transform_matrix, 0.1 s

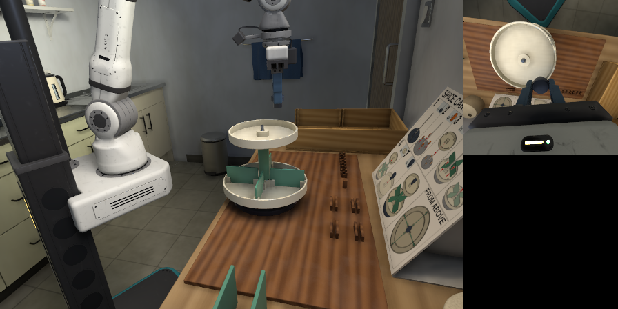R 338 -389 277, 1 0 -100, 74 67 0, 32. Base. Camera -226 -860 428, 60 71 -38, 74 -67 -8
matrix: -0.667 0.745 0.009 0.338 0.745 0.667 -0.002 -0.389 -0.008 0.005 -1.000 0.277; gripper: 0.032
base: 0.000 0.000 0.000

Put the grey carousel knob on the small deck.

matrix: -0.711 0.703 0.002 0.292 0.703 0.711 0.004 -0.388 0.001 0.004 -1.000 0.272; gripper: 0.000
